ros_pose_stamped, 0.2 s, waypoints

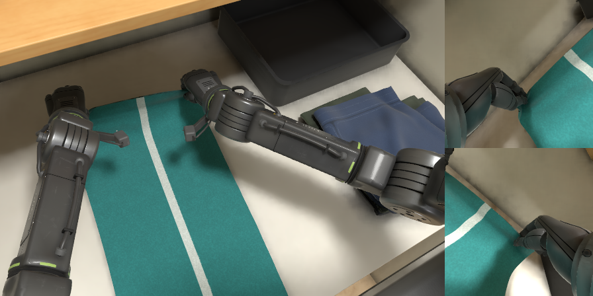R 604 -95 61, 37 -1 -93, 93 -4 37, 0, tips 14 46 103, 13 55 105, 5 38 53, -8 36 47, -18 35 43. L 649 114 69, 37 -8 -93, -90 20 -38, 0, tips 14 -32 104, 19 -42 106, 3 -41 106, -10 -39 103, -24 -40 92. Base. Camera 138 184 737, 41 -35 -84, -49 -87 13
right_pose: {position: {x: 0.6038, y: -0.0950, z: 0.0615}, orientation: {x: 0.708, y: 0.680, z: 0.132, w: 0.136}}
right_gripper: {position: 0.0000}
right_thumb: {thumb_x: 0.0142, thumb_y: 0.0458, thumb_z: 0.1027}
right_index: {index_x: 0.0134, index_y: 0.0549, index_z: 0.1048}
right_middle: {middle_x: 0.0049, middle_y: 0.0383, middle_z: 0.0531}
right_ring: {ring_x: -0.0084, ring_y: 0.0357, ring_z: 0.0473}
right_little: {little_x: -0.0182, little_y: 0.0354, little_z: 0.0431}
left_pose: {position: {x: 0.6489, y: 0.1139, z: 0.0692}, orientation: {x: -0.614, y: 0.766, z: -0.150, w: 0.119}}
left_gripper: {position: 0.0000}
left_thumb: {thumb_x: 0.0144, thumb_y: -0.0325, thumb_z: 0.1044}
left_index: {index_x: 0.0186, index_y: -0.0421, index_z: 0.1055}
left_middle: {middle_x: 0.0034, middle_y: -0.0408, middle_z: 0.1059}
left_ring: {ring_x: -0.0103, ring_y: -0.0385, ring_z: 0.1025}
left_little: {little_x: -0.0236, little_y: -0.0398, little_z: 0.0918}
base: {forward: 0.0000, left: 0.0000, turn_left: 0.000}

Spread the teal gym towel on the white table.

right_pose: {position: {x: 0.5908, y: -0.0965, z: 0.0608}, orientation: {x: 0.709, y: 0.679, z: 0.131, w: 0.137}}
right_thumb: {thumb_x: 0.0202, thumb_y: 0.0814, thumb_z: 0.0760}
right_index: {index_x: 0.0208, index_y: 0.0166, index_z: 0.0817}
left_pose: {position: {x: 0.6373, y: 0.1151, z: 0.0693}, orientation: {x: -0.614, y: 0.766, z: -0.148, w: 0.120}}
left_thumb: {thumb_x: 0.0189, thumb_y: -0.0721, thumb_z: 0.0772}
left_index: {index_x: 0.0142, index_y: -0.0165, index_z: 0.0906}
left_middle: {middle_x: 0.0046, middle_y: -0.0275, middle_z: 0.0978}
left_ring: {ring_x: -0.0103, ring_y: -0.0384, ring_z: 0.1025}
left_little: {little_x: -0.0235, little_y: -0.0397, little_z: 0.0918}
base: {forward: 0.0071, left: 0.0000, turn_left: 0.000}
